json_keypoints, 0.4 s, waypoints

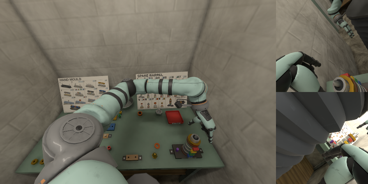R 155 -175 12, 24 27 -93, 51 78 36, 81, tips 13 -10 103, 18 89 104, 3 90 105. L 420 35 225, 0 0 -100, 25 97 0, 59, tips 13 9 104, 13 -88 104, 5 -37 63. Base. Head 45 36. Camera 91 61 637, 53 57 -63, 70 -71 -5
{"right": {"points": [126.0, -208.2, 124.2, 129.3, -214.8, -5.7, 180.6, -136.2, 30.6], "thumb": [12.7, -10.4, 103.3], "index": [17.8, 89.0, 104.3], "middle": [3.4, 89.6, 105.3]}, "left": {"points": [420.0, 34.7, 344.8, 429.6, 73.0, 224.8, 410.0, -3.5, 224.8], "thumb": [12.8, 9.2, 103.6], "index": [13.1, -88.1, 104.2], "middle": [5.1, -36.7, 63.0]}, "base": [0.0, 0.0, 0.000], "head": [0.784, 0.628]}

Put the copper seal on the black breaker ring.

{"right": {"points": [126.0, -208.2, 124.2, 129.3, -214.7, -5.7, 180.6, -136.1, 30.6], "thumb": [12.6, -10.3, 103.3]}, "left": {"points": [390.1, 79.4, 294.2, 396.2, 104.3, 174.2, 383.5, 54.7, 174.2], "thumb": [13.0, -10.8, 90.9], "index": [12.6, -68.4, 91.4], "middle": [5.0, -36.8, 62.5]}, "head": [0.782, 0.628]}
